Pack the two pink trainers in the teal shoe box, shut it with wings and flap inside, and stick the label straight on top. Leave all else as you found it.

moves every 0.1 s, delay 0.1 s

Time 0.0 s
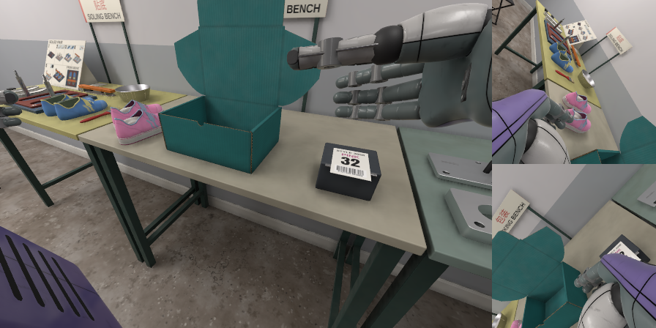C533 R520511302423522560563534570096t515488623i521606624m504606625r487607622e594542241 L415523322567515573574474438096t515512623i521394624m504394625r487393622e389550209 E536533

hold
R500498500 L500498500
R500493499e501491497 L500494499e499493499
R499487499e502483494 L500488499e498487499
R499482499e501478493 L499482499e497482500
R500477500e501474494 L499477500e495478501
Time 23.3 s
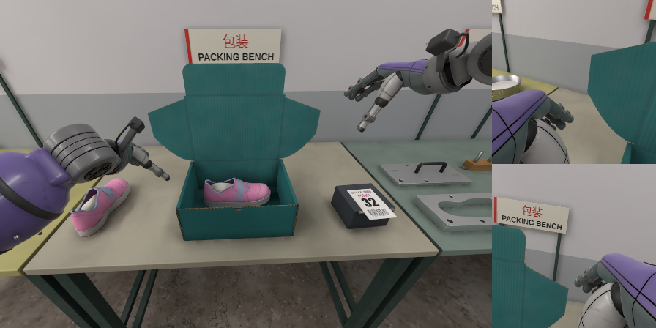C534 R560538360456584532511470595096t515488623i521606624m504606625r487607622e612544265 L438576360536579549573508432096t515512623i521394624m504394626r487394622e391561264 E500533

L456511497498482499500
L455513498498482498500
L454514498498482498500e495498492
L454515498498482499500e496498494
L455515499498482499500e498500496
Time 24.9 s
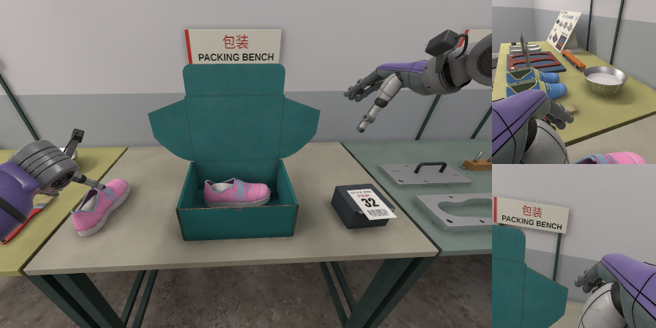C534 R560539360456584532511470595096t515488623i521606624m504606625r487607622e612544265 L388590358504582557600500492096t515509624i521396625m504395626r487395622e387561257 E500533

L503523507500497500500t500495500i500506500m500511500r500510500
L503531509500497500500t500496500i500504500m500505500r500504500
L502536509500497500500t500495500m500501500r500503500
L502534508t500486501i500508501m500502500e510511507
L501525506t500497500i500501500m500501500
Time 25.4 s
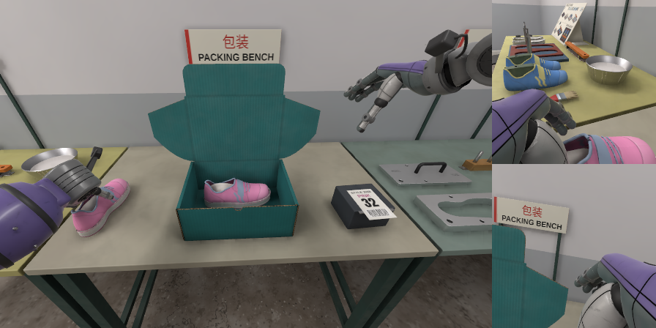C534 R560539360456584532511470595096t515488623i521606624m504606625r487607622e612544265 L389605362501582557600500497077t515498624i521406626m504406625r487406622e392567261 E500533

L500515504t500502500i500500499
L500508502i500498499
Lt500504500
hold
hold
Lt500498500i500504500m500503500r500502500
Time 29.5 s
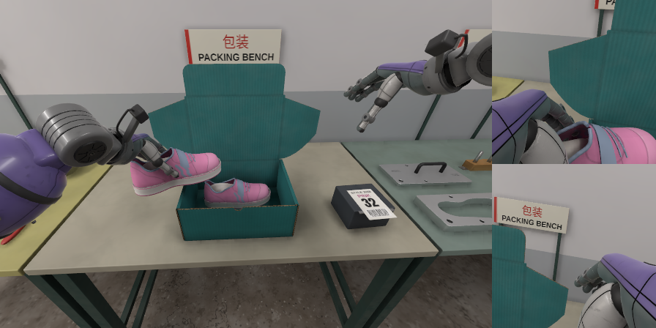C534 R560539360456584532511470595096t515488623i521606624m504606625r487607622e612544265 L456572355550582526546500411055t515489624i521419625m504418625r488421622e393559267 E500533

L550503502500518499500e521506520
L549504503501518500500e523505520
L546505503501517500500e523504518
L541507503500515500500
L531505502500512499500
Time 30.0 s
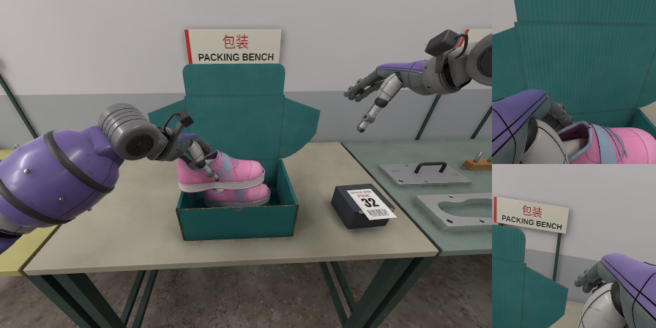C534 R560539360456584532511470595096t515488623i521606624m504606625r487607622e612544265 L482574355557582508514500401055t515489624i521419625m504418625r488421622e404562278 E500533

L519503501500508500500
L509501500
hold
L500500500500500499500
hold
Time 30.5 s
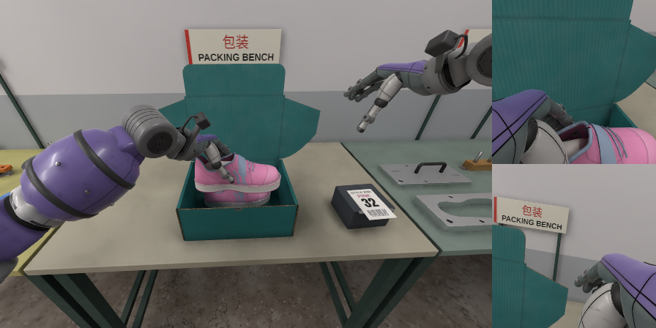C534 R560539360456584532511470595096t515488623i521606624m504606625r487607622e612544265 L490575356557582503504500400055t515489624i521419625m504418625r488421622e410563282 E500533

hold
L500505500
L500513500
L500524500
L500532500
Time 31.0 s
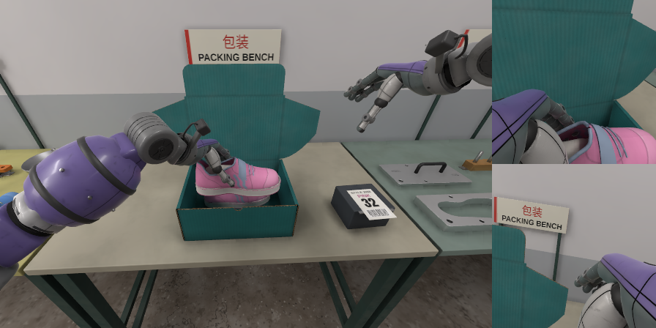C534 R560539360456584532511470595096t515488623i521606624m504606625r487607622e612544265 L490579356558582503504500400055t515489624i521419625m504418625r488421622e410564281 E500533

L500540500
L500542500e500516491
L500541500e500515492
L500537499e502514492
L500529499e503512494
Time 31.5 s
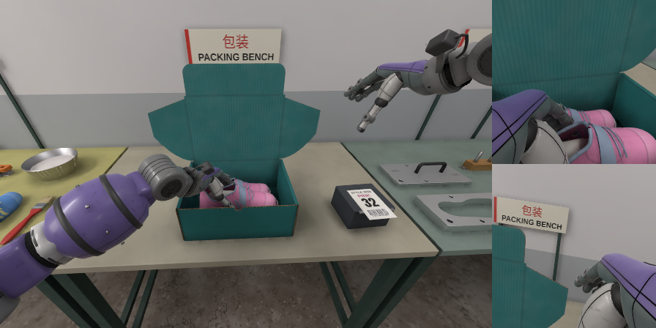C534 R560538360456584532511470595096t515488623i521606624m504606625r487607622e612544265 L490601356557582502504500400055t515489624i521419625m504418625r488421622e410573277 E500533

L500521500e503508496
L500514500
L500507500
hold
hold
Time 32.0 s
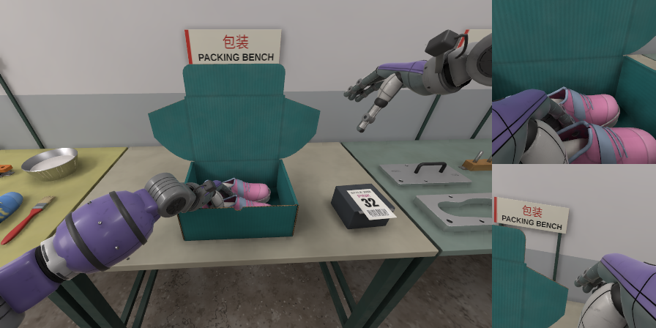C534 R560539360456584532511470595096t515488623i521606624m504606625r487607622e612544266 L490610356557582503504500400055t515489624i521419625m504418625r488421622e412577275 E500533

hold
R499500507t500505501i500495501m500494500r500495500 L500501500t500485498i500509499m500505499r500502500
R498500516t500511501i500489501m500489500r500489500 L500500500t501500500i500501500m500501500r500501500
R497501528t500511501i500488501m500488500r500488500 L500499500t500501500i500499500m500499500r500499500
R495501538t500512500i500488500m500488500r500488500 L500495501t500501500i500498500m500498500r500498500
R493502544t500505501i500498500m500499500r500494500 L500484501t500501500i500497500m500497500r500497500
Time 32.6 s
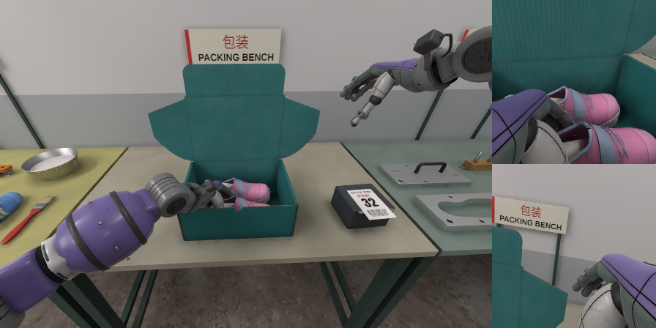C534 R559539367455584532511470595083t515498624i521595626m504596625r488597622e608544271 L490610356557582502504500400059t515492624i521418625m504418625r488421622e412577275 E500533

R491503548t500517500i500491500m500495500r500494500 L499472500t500502500i500497500m500497500r500496500
R490503547t500503500i500497500m500496500r500497500 L498461499t500504500i500496500m500496500r500493500
R491503542t500511500i500494500 L496453500501499500500t500502500
R493502531t500495500i500501500 L489453500502499501500e490477506
R496501520 L481455500503499502500t500499500
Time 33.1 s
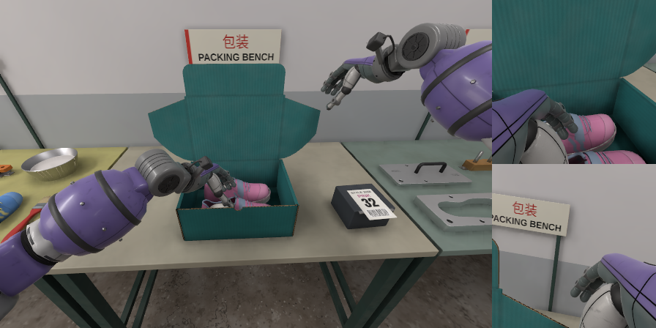C534 R554540391455584531510470595062t515510625i521586626m504588625r488588622e589539287 L489593356557582504505501400066t515495624i522414625m504413625r488413622e410571277 E500533

R498500509t500494499 L473457501503498502500
R500500503 L468458501504497503500
L466461501505497503500
L466460501506497503500
L465460502505497503500
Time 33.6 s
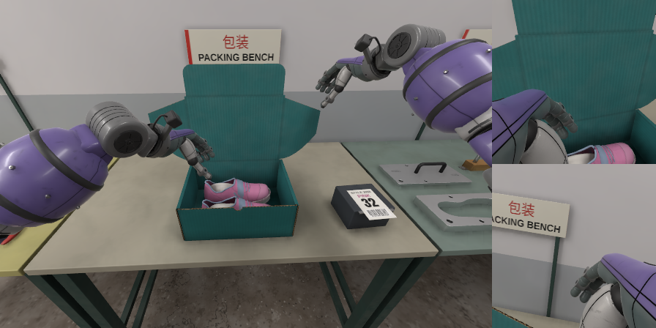C534 R553540397456584532511470595066t515506624i521587626m504588625r488588622e584537291 L474570357553584512510509401066t515494624i522413625m504413625r488412622e401560276 E500533

L466462503505497502500
L466466509505497502500
L467472517505497503500e494484499
L467477527505497503500
L468483535504497502500
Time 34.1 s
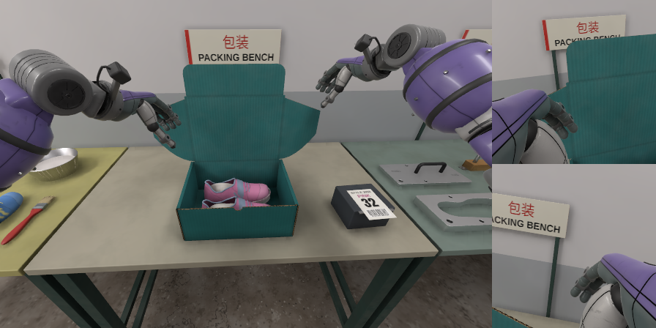C534 R553540397456584532511470595067t515506624i521587626m504588625r488588622e584537291 L455551361548584524515519403066t515494624i522413625m504413625r488412622e395551273 E500533

L470487539504497502500
L470488541505497503500
L471489539505497503500
L475490535504497502500
L481493526503498501500
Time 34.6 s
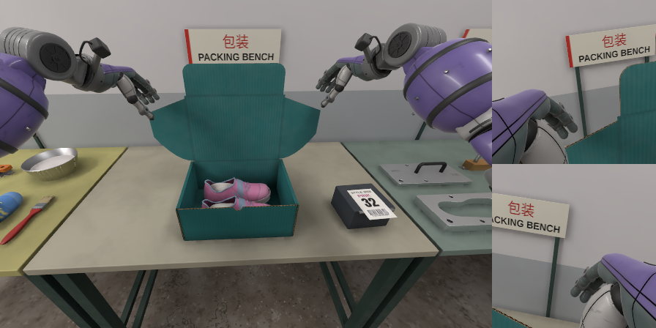C534 R553540397456584532511470595067t515506624i521587626m504588625r488588622e584537291 L438542382543584532518527405066t515494624i522413625m504413625r488412622e401545280 E500533

L487496518503498501500
L494499509
hold
L500500500
hold
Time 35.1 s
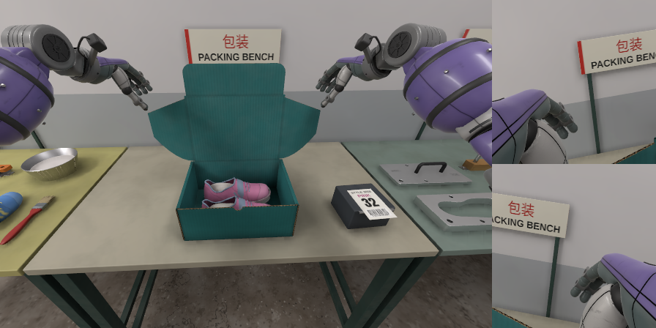C534 R553540397456584532511470595067t515506624i521587626m504588625r488588622e584537291 L432540390541584536520531407066t515494624i522413625m504413625r488412622e406542284 E500533

R499501500t500504500i500498500m500497500r500497500 L500501500t500497500i499503500m500503500r500503500
R498503500t500510500i500493500m500492500r500492500 L502503500t500491500i499508500m500508500r500508500
R497506500t500513500i500489500m500488500r500488500 L503506500t500488500i500512500m500512500r500512500
R495511500t500512500i500489500m500488500r500488500 L506511500t500488500i500512500m500512500r500512500
R493515499t500510500i500488500m500488500r500488500 L508515500t500490500i500512500m500512500r500512500
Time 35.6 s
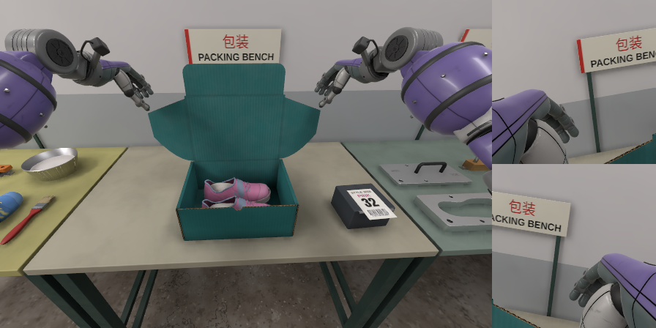C534 R552542397456584532511470595047t515516624i521579626m504578625r488579622e584538291 L433542390541584537520531407047t515485624i521423625m504422625r488422622e406543284 E500533

R491518499t500509500i500487500m500488500r500488500 L509518501t500491500i500512500m500512500r500512500
R491518499t500509500i500488500m500489500r500489500 L509518501t500490500i500508500m500511500r500511500e499507498
R491518500t500509500i500493500m500494500r500495500 L509518500t500491500i500506500m500505500r500506500
R492515500t500502499i500496499m500498499r500497500 L507514500t500496500m500503500r500503500
R494512500t501513496i500491497m500495498 L506512500i500501500
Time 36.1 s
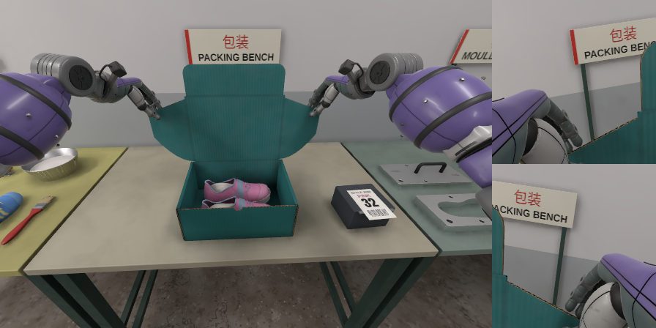C534 R547552396456584532511470595018t515530624i521563626m504563626r488564622e585544290 L437551390541584536520531407019t515471625i521437626m504437625r488437622e405547283 E500533

R497506500t500502500i500499500m500499500 L504507501t500494498i500505499m500503499
R498503499t501508498i500495498m500497499 Lt500498500i500501500m500501500
Rt501515495i499492497m500495498 Lt500495499i500503499m500501499
R500500500t500498501i500502500m500501500 Lt500501500i500498500m500499500
Rt499492503i500507502 Lt500501500
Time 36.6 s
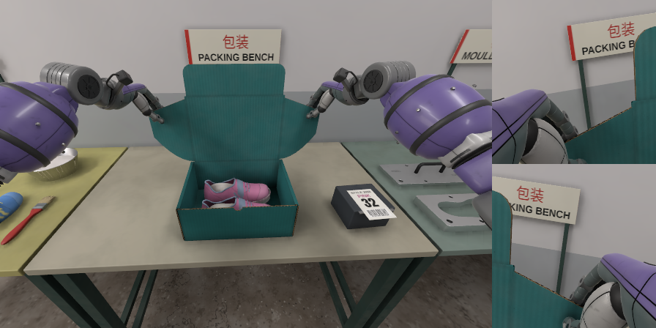C534 R546554396456584532511470595001t516541621i521555623m504558623r488563622e585546290 L439554391541584536520531407012t515466624i521440625m504439625r488437622e406549283 E500533

Rt499489504i501508503m500504502
Rt499497501i500501501m500499501r500497500 Lt500499501i500502501m500502501r500503500
Rt500505500i500496500m500496500r500495500 Lt500497500i500504500m500504500r500506500
Rt500507499i500493499m500495500r500494500 Lt500496500i500505500m500505500
Ri500495500m500495500r500494500 Lt500495500i500506500m500505500r500506500
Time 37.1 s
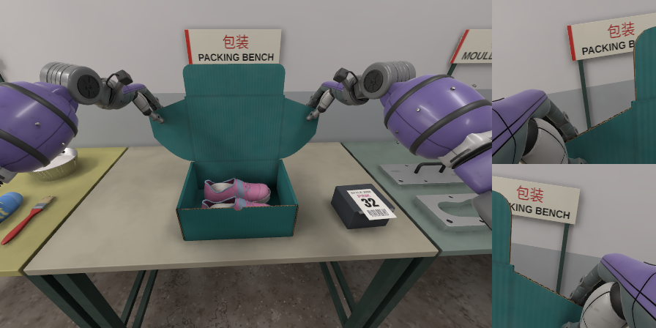C534 R546554396456584532511470595010t515535624i521559625m504559625r488559622e585546290 L439554391541584536520531407010t515466624i521441626m504441625r488441622e406549283 E500533

Rt500504500i500495500m500496500r500494500 Li500505500m500505500r500506500
Rt500503500i500495500m500495500r500494500 Lt500496500i500506500m500505500r500506500
Rt500498500i500495500m500495500r500499499 Lt500499500m500503500r500502499
Rt501511496i500494498m500498499r500497498 Lt501488496i500507497m500502498r500504498
Rt503524489i499489494m500496496r501496498 Lt503475489i499513493m500505496r501505498
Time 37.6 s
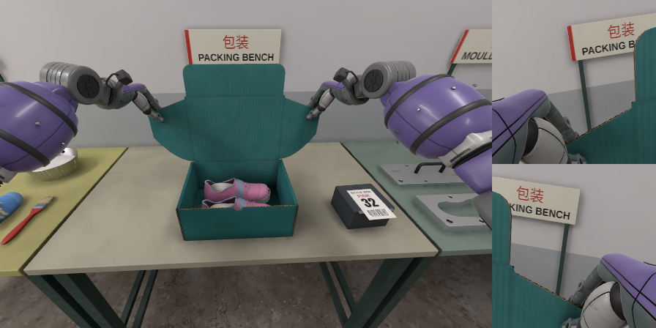C534 R546554396456584532511470595002t515536625i521553626m504552626r487554622e585546290 L439554391541584536520531407001t515463625i521447626m504447626r487447622e406549283 E500533

Rt504533483i498485491m501494495r501496498 Lt504467483i498517491m501507495
Rt504531485r501495498 Lr501505498
Ri500483492m501492496 Lt503470485i497519491m501508496r501505498
hold
Rt505528486i502482492
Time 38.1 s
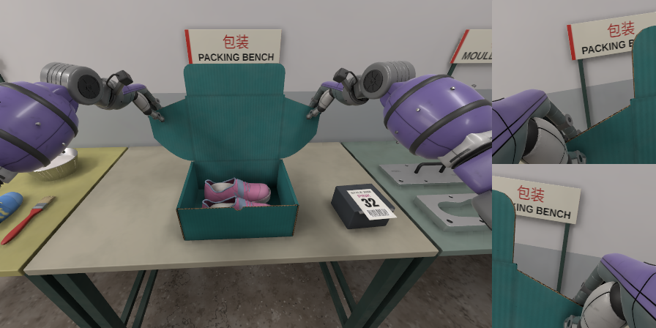C534 R546554396456584532510470595000t515541623i518553625m505553624r488553622e585546290 L439554391541584536520530407000t517460624i523447625m505448624r488448622e406549283 E500533

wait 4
R500499500
hold
hold
R500499497500503500500 L501500497500497500500
R500499495499507500500 L501500495499494500500
R499499491499511500500 L502500491498489500500
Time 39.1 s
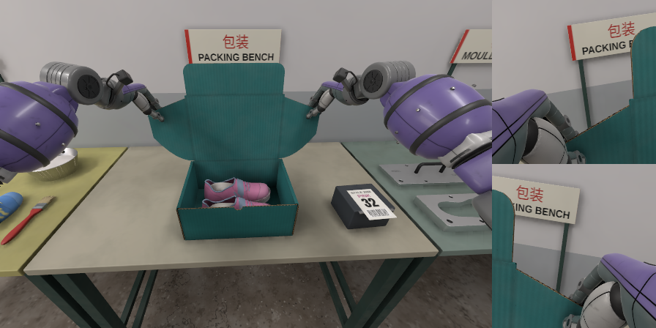C534 R546554396456584532512470595000t516541623i522553625m505553624r488553621e585546289 L439554390541584537521531407000t516460624i521447625m505448624r488448622e405550282 E500533

R498499489499515500500 L503500489498485500500
R497499487498517501500 L504500488499483499500m500507497r501506497
R496499486497519501500t503528486i498483492r501493497 L505500487498481499500
R495499486497519501500 L507500487497481498500
R494499487496518502500 L508499488495482497500
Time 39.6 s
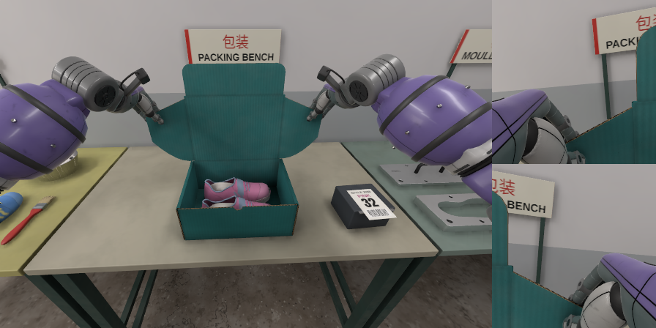C534 R545554390466585541538473589000t515541623i521552625m505553625r487554622e588547287 L440554385530585544546527416000t516460624i521448625m505447625r488447622e404551281 E500533

R493499488493517503500 L508500488493483496500e512494510
R491499489491517505500 L509500489492483495500e514491512
R490499489491517506500 L510499490492483494500
R490500489491517506500 L511500490492484493500
R490499490492516506500 L512500491493484493500
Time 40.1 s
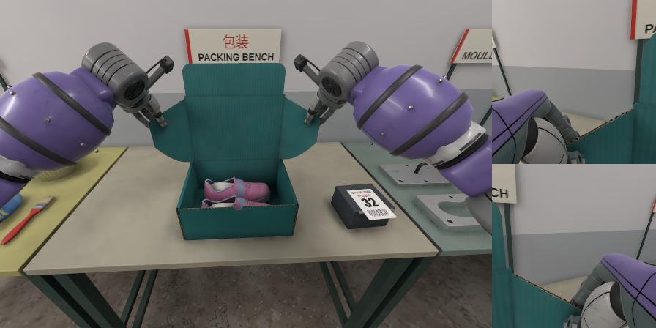C534 R542554384473587540566486574000t514541623i518552625m505553624r488554622e582545291 L444554379523587543573514433000t515460624i521448625m505447625r488447622e410549286 E500533

R489500490493516507500e485486508 L512500491493484492500
R488500491493516508500e488480506 L512500492494484492500
R488500492494516509500e487479506 L513500493495484491500
R487500492495516509500e487483505 L514500493496484490500
R488501492497516510500e488487505 L514501493497484490500
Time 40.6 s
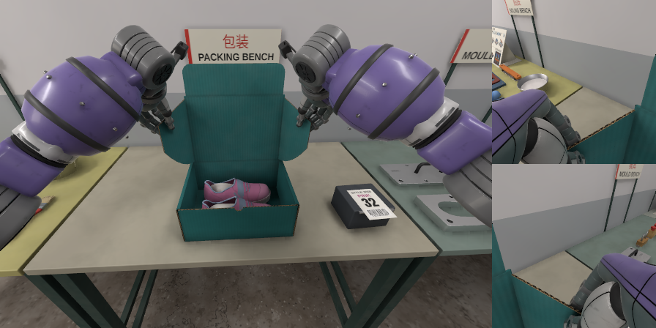C534 R536554379472588538586505551000t514540623i518552625m505553624r488552621e575537295 L450554374524588540590495457000t516460624i521448625m505448624r488449621e420547292 E500533

R488502491499516510500e491494503 L514502492499484490500
R488503490501515510500e494499502 L515503492502485490500
R487506488503514511500e500502500 L514506490505486490500t504469484r500504498
R489508486507513510500i501484492m500494498r500496498e507504498 L513509487508488491500e499514497
R492512483510510508500e515506495 L512512484511490493500e491519493
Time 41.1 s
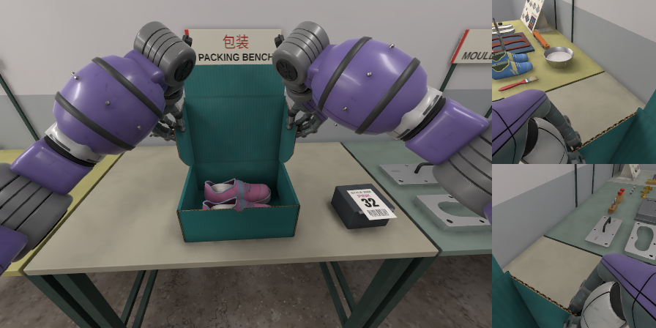C534 R529555374468583546594522525000t515539624i518552624m505552624r488551621e572535296 L457555370527583550596478484000t516461624i521449625m505448624r488449621e427550294 E500533

R494515481513507507500e520509493 L509516482514493494500e487526489
R496518480516504506500t503530485i497487494r501497499e524512490 L506520480516497496500
R497521480518501504500e526511488 L505523479518499498500
R499524480519499502500e523513488 L504525480519501499500
R501526481519498501500i501484492m500493496e519513489 L502527482519502500500
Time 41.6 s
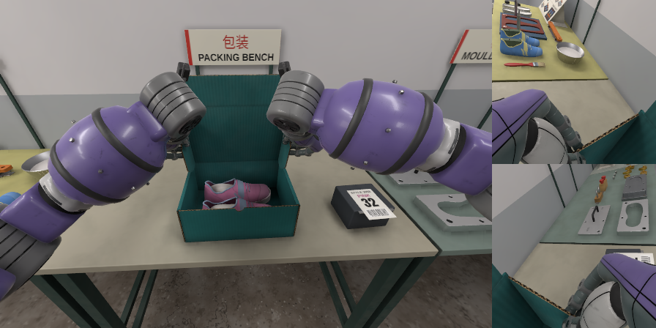C534 R527562365468564570595525520000t515539624i519552624m505553624r488552621e582539292 L460562361524564573596475490000t516462624i521449625m505448624r487449621e420563288 E500533

R502525485517497500500e516509490 L500525485517504502500
R503522488515496499500e512505492 L499522488514505503500m500506498r501503499e484523475
R503517492511496498500i502483492m500493497e508502495 L498517492510504503500e489521479
R502511495506497497500e505500497 L499512495506503503500e493514486
R501505499e502499499 L500506498503503502500e496507492
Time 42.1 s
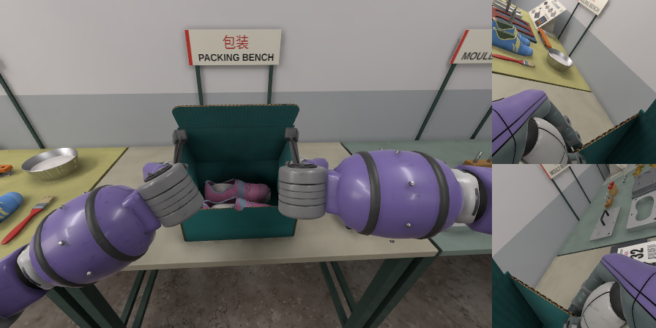C534 R529573357467541585594515529000t515539624i518552624m505553624r488551621e589543287 L460573353524542588597485480000t515461624i521449625m505448624r488449621e411576276 E500533

Ri498487494
hold
hold
Lt502483493i499509496m500503499r500502499
Ri499486493 L501501500t499500500i500501500m500501500r500501500e502505497
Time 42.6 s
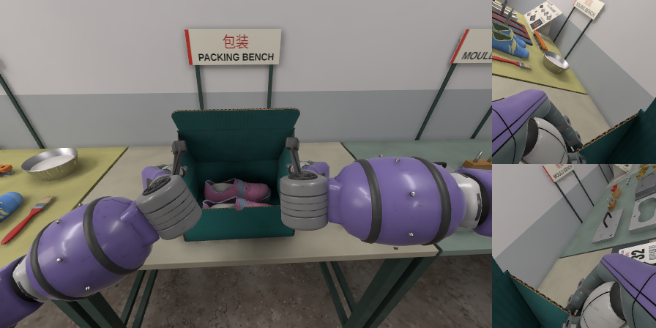C534 R529574356467541585594513531000t516539624i521552624m504552624r488551621e590542287 L459574353525540588597487478000t516462624i521449625m505448624r488449621e411577274 E500533

Lt500501500i500499500m500499500r500499500
Lt500501500i500498500m500498500r500498500
Rt502530485i497487495m500494498 Lt500501499i500498499m500497500r500497500
R499500500 L500500499t500502499i500498499m500497500r500496500
L500497493t500508500i500489500m500490501r500491500
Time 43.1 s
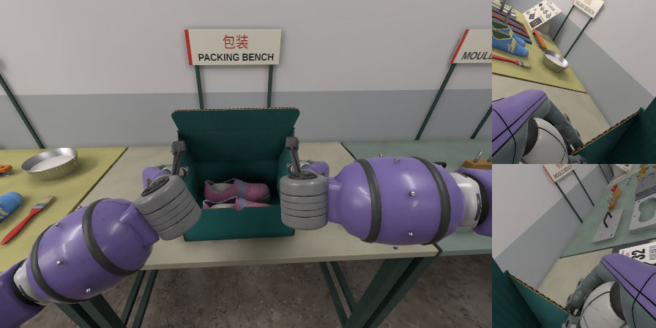C534 R529574357467541585594513531000t516539624i521552625m504553624r488551621e590542287 L460574352526540588597487478003t516464624i522446625m505445624r488446621e411579273 E500533

Rt503530485i500484492m500494497r500496498 L501493486t499513501i500482500m500488500r500486500
L502486480499502502500t499517501i499478500m499482500r500483500
Ri501483491 L503479477498505505500t499515500i499483500m499483500r500482500
L505473480498508509500i500492501e493484507
L507470487497511512500r500493500e494479510
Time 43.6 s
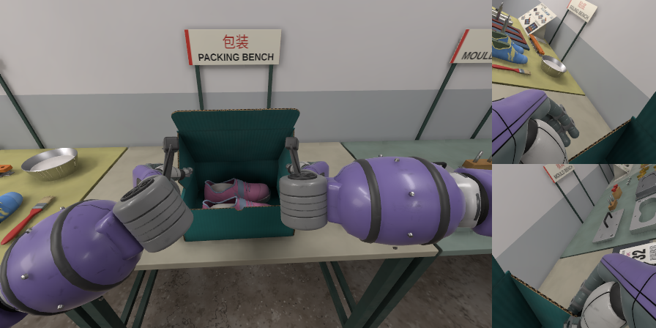C534 R529574357467540585594513531000t515539624i520552624m504552624r487551621e589542287 L461567343528543586596491473045t515483624i521421625m504424625r488424621e409577273 E500533

Ri498487494 L508469490496512513500e495476511
Ri497488495 L508469491496513513500e496476511
L508469492496513514500e497476511
Ri500485493 L508469493496513514500e499475512
L509469494496513513500e499474511
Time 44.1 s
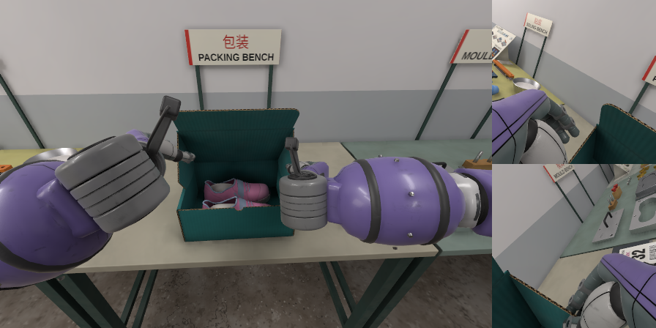C534 R529574357467541585594513531000t515539624i520552625m504553624r487551621e590543287 L466551337534556575587512451050t515486624i521421626m504421625r488420621e407565278 E500533

Rt502530485i498487494 L510470495496513513500
Ri493493497 L514471501496513513500
L518474507496513514500
Ri497488494 L522476513496513514500
Ri498485493 L525477516496513513500
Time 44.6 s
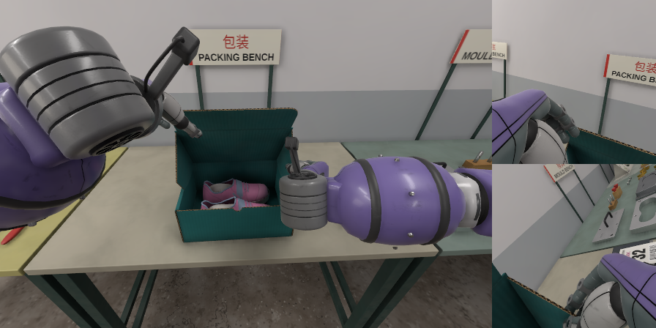C534 R529574356466541585594513531000t515539624i521552625m504553624r487552621e590542287 L473536337535571561567527431050t515486624i521421626m504421625r488420621e410551286 E500533

L525478517497513513500
L525478517497513513500e517473511
L526480518496513513500
L528482519497512513500
L535488522497513513500
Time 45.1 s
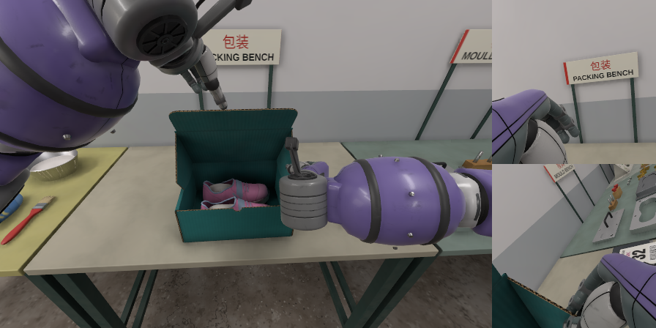C534 R529574357467541585594513531000t515539624i519552624m504553624r487552621e590542287 L487525346528583548540535415050t515486624i521421626m504421625r488420621e420537293 E500533

L540494525497513513500
L542500528497512513500
L543505528497512512500
L538513525498509509500e531493504
L531520521499507506500
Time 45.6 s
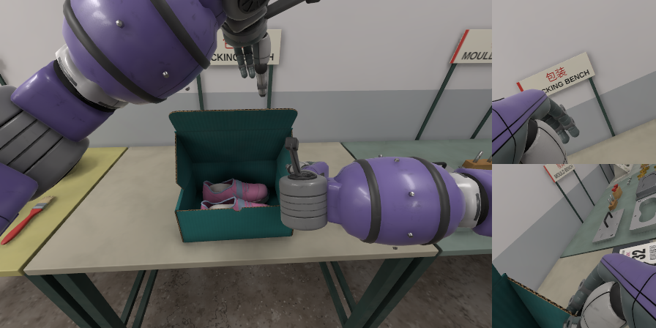C534 R529574356466541585594513531000t515539624i519552624m504553624r487552621e589542287 L508524360517592536510535407050t515486624i521421626m504421625r488420621e439528298 E500533

L519521515500504503500
L509518509500501501500
L503511504
hold
hold
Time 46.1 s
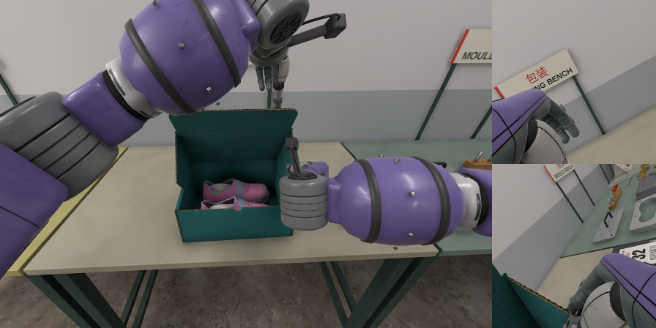C534 R529574356466541585594513531000t515539624i519552624m504553624r487552621e590542287 L516532365514593534504534406050t515486624i521421626m504421625r488420621e447529299 E500533

hold
L499502499
L499503496498499500500
L499506492496499500500
L500508490495499500500
L499510489494498500500
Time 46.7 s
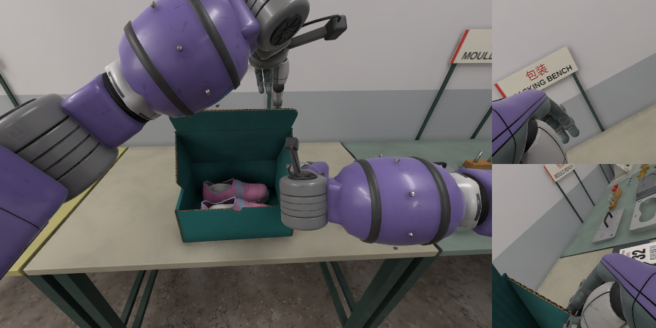C534 R529574356466541585594513531000t515539624i519552624m504553624r487552621e590542287 L515533363514594532505532405050t515486624i521421626m504421625r488420621e447530299 E500533

L500512489494499499500
L501514490494500499500
L500516491494500500500t500504501
L501520493495500500500t499506501
L500523496496500500500t499508501
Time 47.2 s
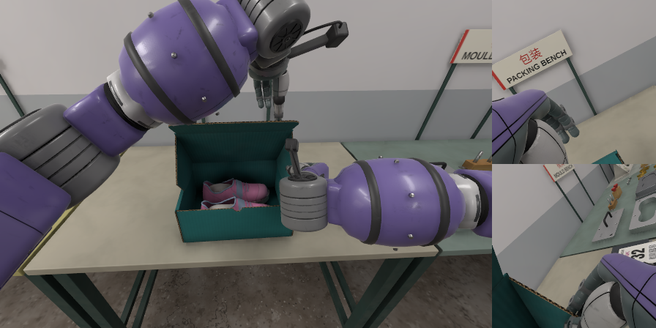C534 R529575356466541585594513531000t513539624i519552624m503553624r487552621e590543287 L515539357515596522507521403044t516480624i521421626m504421625r488420621e446533299 E500533

L500525499t499509501
L500525502499500501500t499509501e494511499
L500525505
L499523508499500500500t498507500
L499522511498500501500
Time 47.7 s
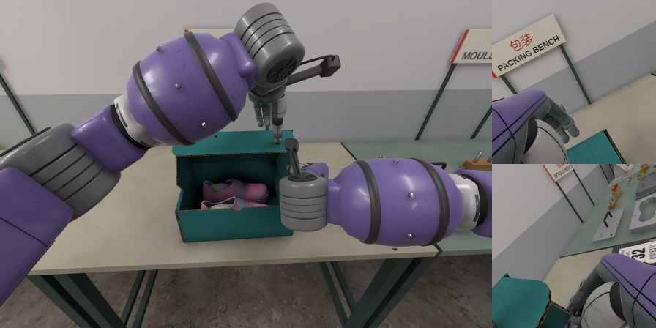C534 R529575356466541585594513531000t513539624i519552624m503553624r487553621e590543287 L515550357515597518507517402049t516485625i521421626m504421625r488420621e445538299 E500533

L499519513497500501500
L500517513497500501500t499500499i500501499
L499516511497500501500t500491499i500505499m500502500r500506500
L499513507497500501500
L500510504t501490500r500502500
